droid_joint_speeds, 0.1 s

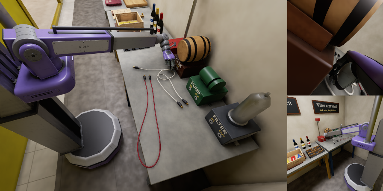R joints -13 75 304 -58 -97 116, 793 -10 863, 2 -42 -91, -12 -90 41, 11, tips 15 32 122, 23 59 122, 7 57 122, -8 29 64, -17 31 57. Torso joints 705. Base. Camera 326 -634 1522, 21 55 -80, 94 -35 1

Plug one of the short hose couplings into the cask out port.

[0.01, 0.01, 0.015, 0.00, 0.00, -0.01, 1.00, 0.000, 0.000, 0.000, 0.000, 0.000, 0.000, 0.000, 0.000, 0.000, 0.000, 0.000, 0.000, 0.000, 0.000, 0.000, 0.000, 0.000, 0.000, 0.00]
